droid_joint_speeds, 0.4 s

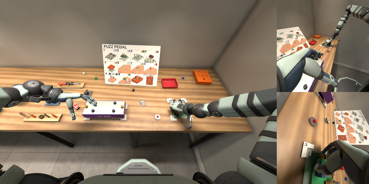R joints 123 43 8 119 -7 18 -94, 458 -244 18, 19 -17 -97, 65 76 0, 12, tips 15 22 90, 14 57 92, 5 36 62, -8 33 55. L joints 154 43 -19 111 -39 -58 -35, 354 239 225, -56 -51 -66, -67 75 -1, 81, tips 13 10 103, 18 -89 104, 3 -89 105, -11 -90 102. Torso joints 738. Base. Head 0 52. Camera 129 0 645, 62 0 -78, 0 -100 0

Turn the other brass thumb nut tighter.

[0.00, 0.01, 0.00, 0.00, -0.01, 0.00, -0.01, 0.88, 0.002, 0.002, 0.000, 0.003, -0.012, 0.000, 0.000, 0.000, 0.000, 0.000, 0.000, 0.000, 0.00, 0.00, 0.00, 0.00, 0.00, 0.00, 0.00, 0.00, 0.000, 0.000, 0.000, 0.000, 0.000, 0.000, 0.000, 0.000, 0.000, 0.000, 0.000, 0.000, 0.000, 0.000, 0.000, 0.000, 0.00, 0.00]
